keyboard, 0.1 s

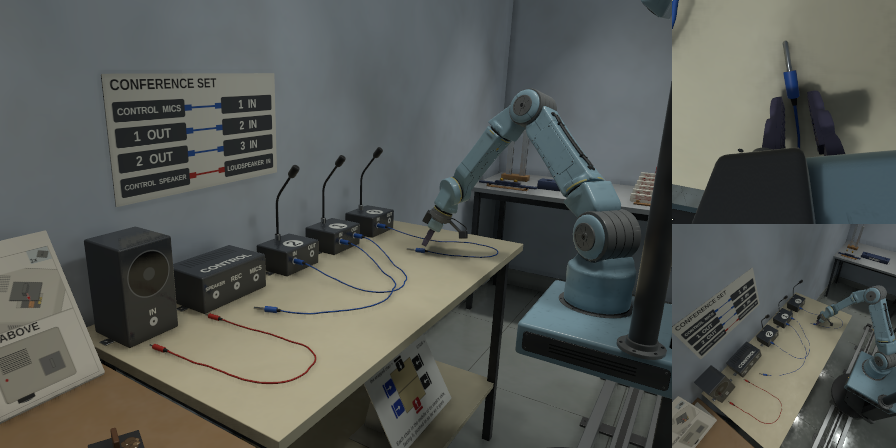R 290 526 1639, -40 91 12, 27 -1 96, 23. Base. Camera 568, 0 27 96, 100 0 0

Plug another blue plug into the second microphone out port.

> a3 f8
